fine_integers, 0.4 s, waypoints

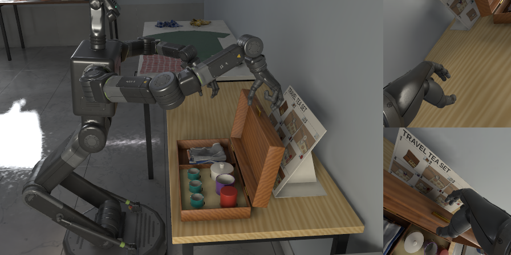R 627 -346 306, -22 -1 -97, 97 0 -22, 70, tips 15 5 124, 24 89 125, 7 89 125, -10 40 66, -21 39 60. L 492 234 113, 0 0 -100, -90 43 0, 45, tips 15 -17 125, 24 -77 125, 6 -77 126, -10 -40 66, -21 -39 60. Base. Camera 300 -1622 870, 5 89 -45, 100 -7 -1
62678,-34644,30628,-21017,-21083,2434,6955,1490,462,12432,2387,8907,12532,654,8927,12548,-1024,4045,6638,-2116,3892,5956,49236,23363,11292,16796,-26536,35,4538,1522,-1673,12465,2374,-7714,12531,642,-7708,12560,-990,-4015,6620,-2104,-3944,5983,0,0,0

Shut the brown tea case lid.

62256,-34740,26830,-20724,-20818,2911,6997,1494,479,12429,2382,8879,12530,648,8899,12551,-1028,4051,6633,-2084,3885,5962,49189,23323,11323,16792,-26530,49,4526,1530,-1683,12461,2371,-7720,12528,642,-7716,12557,-1005,-4035,6554,-2080,-3945,5999,2,2,-1
